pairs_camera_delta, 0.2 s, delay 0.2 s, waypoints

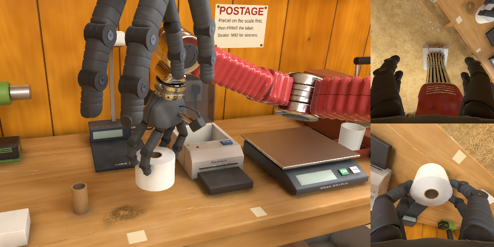R -64 71 679, -22 85 48, -59 27 -76, 70, tips 19 -45 147, 18 42 147, -18 41 147, -18 -43 147. L -24 -37 305, -3 93 36, 43 -31 85, 126, tips 18 74 147, 18 -74 147, -18 -74 147, -18 74 147. Camera 1243, 3 -93 -36

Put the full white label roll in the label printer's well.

R: position x=+36 y=-52 z=+57 rotation rx=-0.6 ry=+9.2 rz=+3.2 grip=-14 thumb thumb_x=+0 thumb_y=+8 thumb_z=-1 index index_x=+0 index_y=-17 index_z=-2 middle middle_x=+0 middle_y=-16 middle_z=-2 ring ring_x=+0 ring_y=+19 ring_z=-2 | L: position x=+0 y=+0 z=+0 rotation rx=+0.0 ry=+0.0 rz=+0.0
